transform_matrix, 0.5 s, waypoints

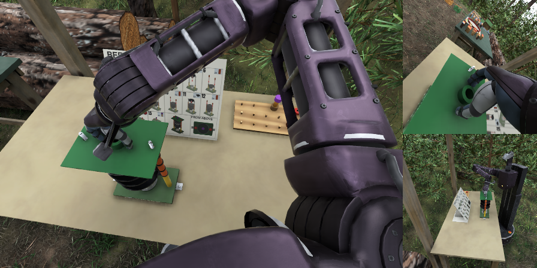R 380 68 287, 2 -1 -100, 70 71 1, 56, tips 13 5 104, 20 74 105, 5 73 105, -8 33 53, -18 33 48. Base. Camera 116 -28 631, 51 -20 -84, -37 -93 0
matrix: -0.714 0.700 0.019 0.380 0.700 0.714 -0.009 0.068 -0.020 0.007 -1.000 0.287; gripper: 0.056; thumb: 0.013 0.005 0.104; index: 0.020 0.074 0.105; middle: 0.005 0.073 0.105; ring: -0.008 0.033 0.053; little: -0.018 0.033 0.048
base: 0.000 0.000 0.000

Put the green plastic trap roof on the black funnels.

matrix: -0.714 0.700 0.019 0.380 0.700 0.714 -0.009 0.068 -0.020 0.007 -1.000 0.299; gripper: 0.054; thumb: 0.012 0.007 0.104; index: 0.020 0.073 0.105; ring: -0.008 0.033 0.056; little: -0.018 0.033 0.050
